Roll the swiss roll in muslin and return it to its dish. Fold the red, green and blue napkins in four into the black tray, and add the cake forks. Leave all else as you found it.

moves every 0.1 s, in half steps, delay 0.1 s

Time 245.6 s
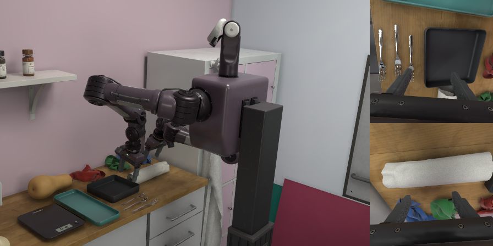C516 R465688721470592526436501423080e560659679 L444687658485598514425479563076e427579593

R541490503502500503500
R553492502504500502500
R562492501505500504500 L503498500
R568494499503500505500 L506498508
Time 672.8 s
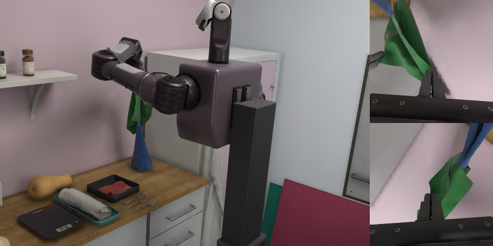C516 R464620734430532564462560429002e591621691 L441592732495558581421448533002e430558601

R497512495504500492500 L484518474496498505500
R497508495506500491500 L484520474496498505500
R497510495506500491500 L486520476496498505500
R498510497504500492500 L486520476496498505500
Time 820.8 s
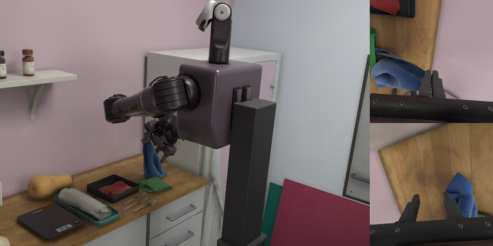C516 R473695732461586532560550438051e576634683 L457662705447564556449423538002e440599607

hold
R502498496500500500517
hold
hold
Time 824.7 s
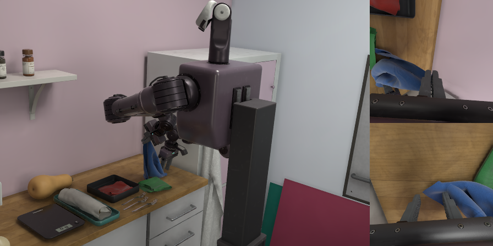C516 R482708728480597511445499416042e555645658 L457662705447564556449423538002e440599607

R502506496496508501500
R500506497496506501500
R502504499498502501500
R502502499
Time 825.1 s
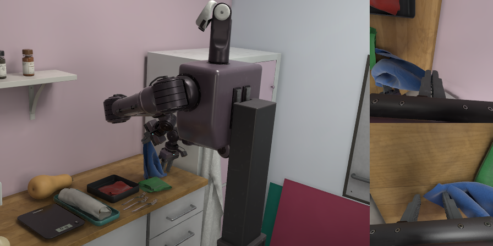C516 R482710728480598508440494420042e553645658 L457662705447564556449423538002e440599607

R500504497
R500504497
R500502497
hold
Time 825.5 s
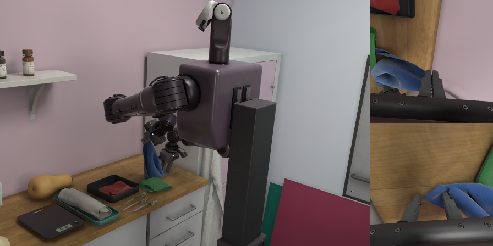C516 R483711728480598509440495420042e553645658 L457662705447564556449423538002e440599607

R500504497
hold
hold
R500504497500500500496
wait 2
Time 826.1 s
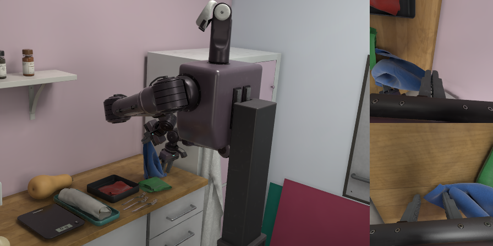C516 R483711728480598509440495420042e554645658 L457662705447564556449423538002e441599607

R499504496498500501497
hold
R498504494
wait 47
R498504494498498501495
R497504492
R497504492498500501493
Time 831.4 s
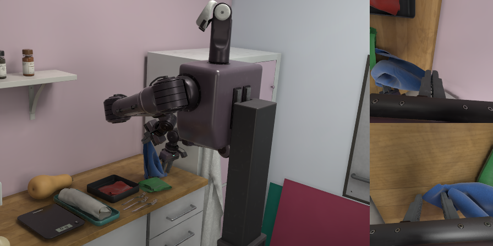C516 R483711728480598509440495420035e554645658 L457662705447564556449423538002e440599607

R496504491498500501504
hold
R495502489500498500495 L499498496
R495502489
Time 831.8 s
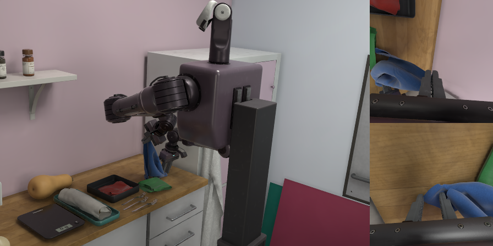C516 R483711728480598509440496420030e554645658 L457662705447564556449423539002e440599607

R495502489
R495502489498500501493
hold
R496502491498500501493
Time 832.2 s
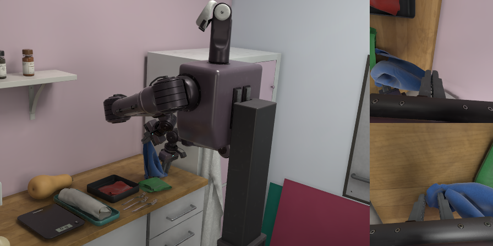C516 R482711727480598509440496420023e554645658 L457662705447564556449423538002e440599607

R496502491
R496502491498500501494
hold
R498502494500500500497
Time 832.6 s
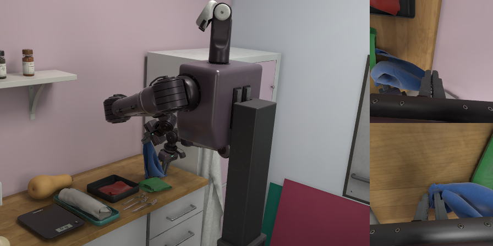C516 R481711726480598509440495420010e553645658 L457662705447564556449423538002e440599607

hold
R501502494500500500497
hold
R501502494
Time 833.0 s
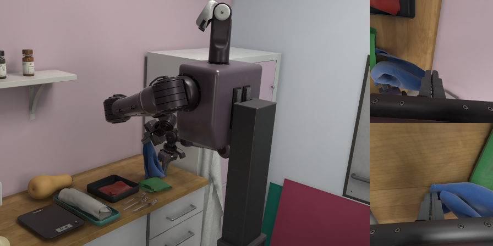C516 R481711726480598509440495420002e553646657 L457662705447564556449423538002e440599607

R498502494
hold
R501502494500500500504
R501502494
hold
R499502496
hold
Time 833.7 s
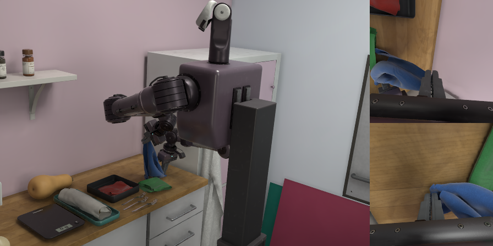C516 R480711725480598509440495420002e553646657 L457662705447564556449423538002e440599607

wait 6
R501500494
R501498494
R500494497
hold
R500494497
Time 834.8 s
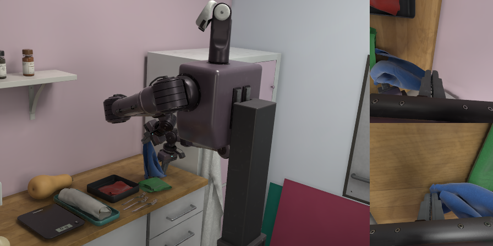C516 R480711725480598508440494420002e553646657 L457662705447564556449423538002e440599607

R500494497
hold
R500494497
R502492499503500500500 L498500494
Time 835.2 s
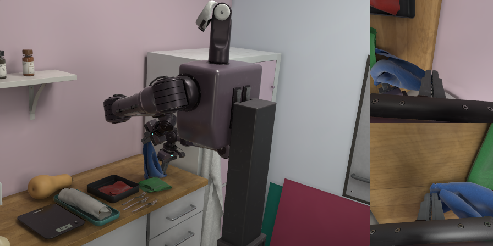C516 R480710725480598509440495420002e553646657 L457662705447564556449423538002e440599607

R500488500 L495500493
R501482502504500502500 L490502490
R501474504505500504500 L486504488
R502470506507502503500 L484506484
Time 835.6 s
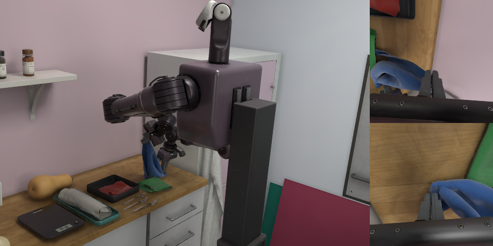C516 R480707726479597511440496420002e554646656 L455663704447564556449423538002e439599606

R500464507507502503500 L480506482
R500464507507500503500 L479508481
R500464507508502504500 L476510480
R500464507508502504500 L475510478
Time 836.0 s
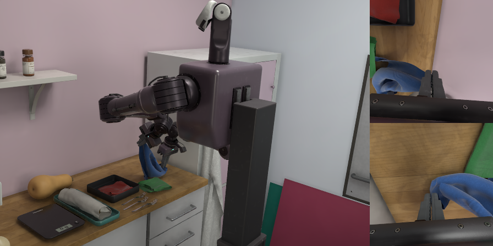C516 R480701728477596515439498421002e555646655 L451664701447563556449423538002e436598603

R497464507508502504500 L475510478
R496468505507502503500 L475510478e485484489
R498472504507500503500 L475512478
R497476502507500503500 L476512480
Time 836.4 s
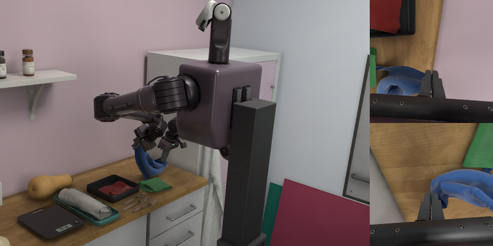C516 R480694729474594521438501422002e557646654 L445667697447563557449423538002e432595600

R496478501504502502500 L477510482
R494480499504502502500 L480510482
R493478500505502504500 L479514481
R492478499506502501500 L477514482
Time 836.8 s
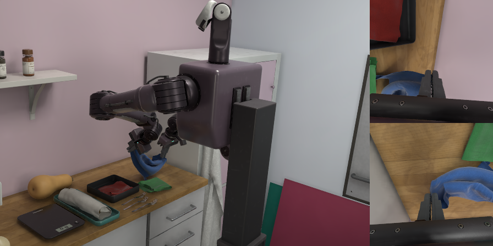C516 R479689730473593525437503422002e558646654 L440670693447564556449423538002e428593596

R490480497504502502500 L476516480
R490480497504502502500 L476516480
R490482497504502502500 L476516480
R490482497504502502500 L476518480
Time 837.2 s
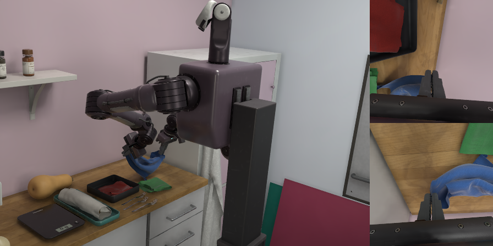C516 R477685731472592528436504423002e558646655 L435674690447564556449423538002e427592594

R492482496504502502500 L476518480
R492484496504500502500 L479516481e495490496
R493486497504500502500 L481514484e496490498
R493488497 L485512486e498496497
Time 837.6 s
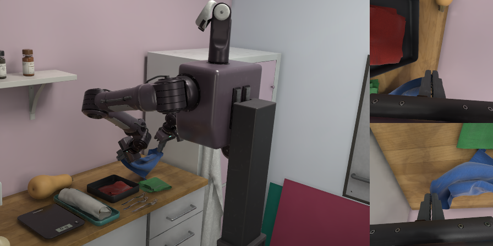C516 R475682730471590531435505424002e559646656 L430678686447563557449423538002e425590592

R495490496501502502500 L486510488e498498497
L490506490
R499494496 L495504493
R500496497 L499502496
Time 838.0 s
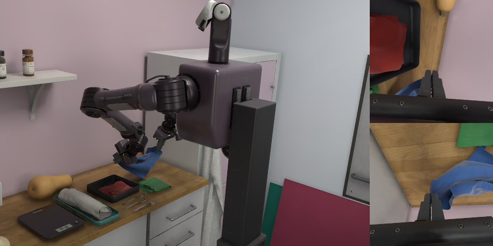C516 R473680730470590532434505425002e559646657 L427681684447564556449423538002e424589591

hold
hold
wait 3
R500496497 L500498497
R499494496 L499500496499500498500
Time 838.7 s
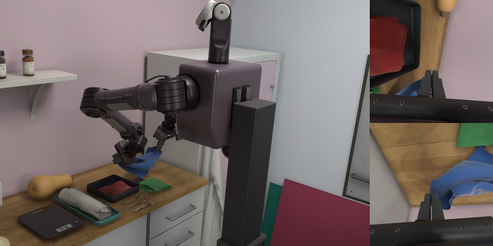C516 R473680730470590532434505425002e559646657 L426681683447564556449423538002e424589591

R500492493 L498502494498500497500
R499492491497500500500 L497506492498500497500
R498492490 L496508491496500498500
R498488490496498498500 L496508491495500496500
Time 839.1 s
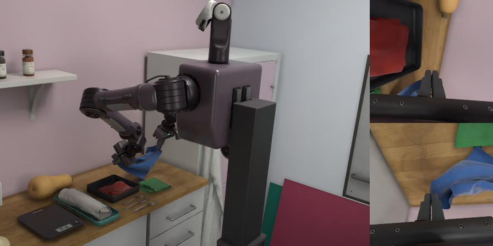C516 R473678729470590531434504425002e558646656 L426682683449566555447425540002e424589590

R499486488496498498500 L496510491495500493500
R496486488494500499500 L495510489495500493500
R498486487 L495510489495502493500
R497486485496500498500 L495512489495502493500
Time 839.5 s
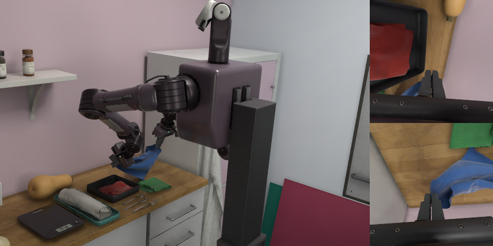C516 R472676727471592528435502424002e554646654 L425685681452570553444429543002e423590589

R497486485 L495512489494500495500
R495486486497500500500 L495510489494500495500
R495486486 L495510489495500493500
R498488487497498500500 L495510489495500493500
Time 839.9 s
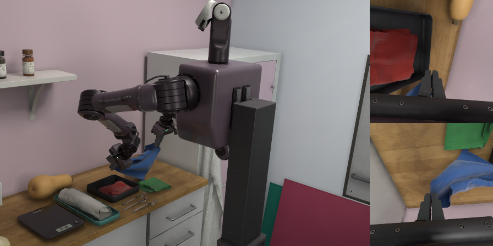C516 R471673724472592526435501424002e551646653 L423688679456574550441434546002e423591587

R497490485 L495510489495500496500
R494488485500500500500 L495510489495500496500
R496488483 L495510486497500495500
R496490481 L495512486497500495500
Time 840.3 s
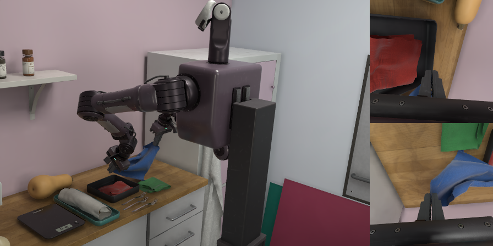C516 R470671721472593525435501424002e550646651 L422690677458578547438438548002e422591586

R492490479 L494514485497502495500e500500500
R492488479 L491514484495502493500e500500500
R492488479 L491512484495500496500e499500498
R493490480 L494512485495500496500
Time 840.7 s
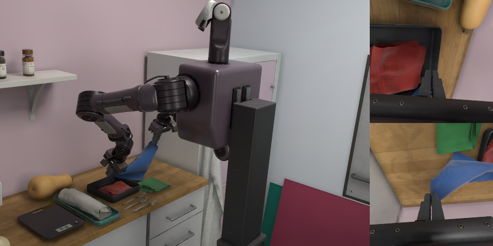C516 R468669717472593525435501424002e550646651 L420694674462581545436442550002e422591585

R493490480 L495510486497500495500
R495492482 L495510489497500495500
R496492483 L496508491498500497500
R497494485 L496506491498500497500
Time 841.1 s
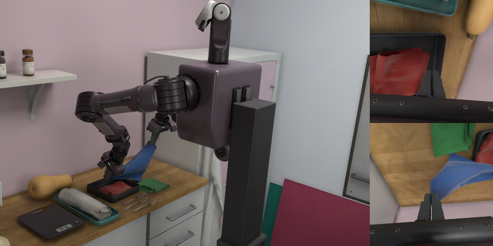C516 R466667713472593525435501424002e551646651 L418696671465583543434445552002e421591584

R499496488 L497504492
R500496493 L501502494
L502502496
hold
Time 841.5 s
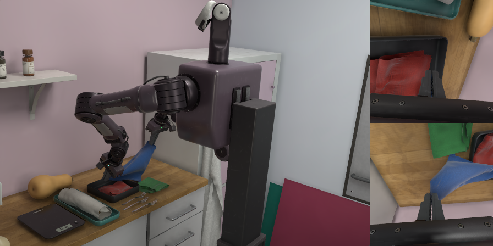C516 R466666711472593525435501424002e551646650 L418697670466584542434447552002e421592583

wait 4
R503500500 L502496499
hold
L502498499
hold
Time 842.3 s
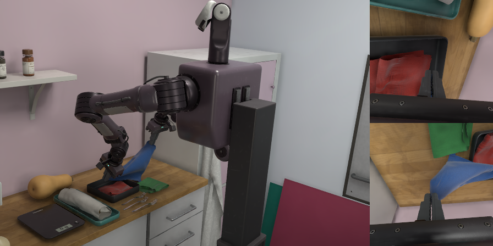C516 R466666712472593525435501424002e551646650 L418697670466584542434447552002e421592583

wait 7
L503496500
R504500502 L504494499
R505500504 L506492501
R506502505 L505490504
R507504507 L506486505
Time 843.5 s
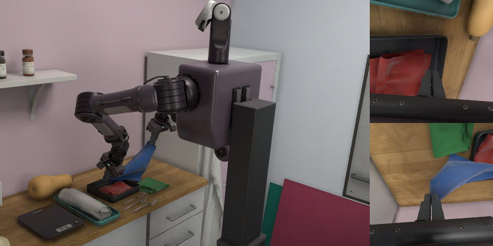C516 R466667712472593525435501424002e551646650 L418696671466584542434447552002e421591583

R508506511 L507486507
R508506511 L509484509
R508504511 L510482508
R509506513 L510482508
